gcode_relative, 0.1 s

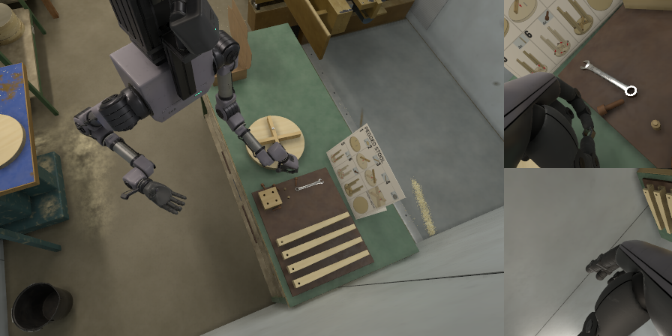R 310 -284 1374, 53 17 83, 81 18 -56, 96, tips 15 -12 123, 26 105 124, 5 106 125, -16 106 122, -40 102 103. L 442 307 947, -5 -11 -99, -64 -76 12, 1, tips 15 -35 107, 22 -56 110, 5 -45 63, -12 -42 56, -28 -40 51. Base. Camera 717 -311 2409, -26 31 -92, 67 74 5

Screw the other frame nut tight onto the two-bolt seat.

T2 G91 G1 X-13.6 Y7.7 Z3.4 A0.6 B0.1 C7.2 S0.0
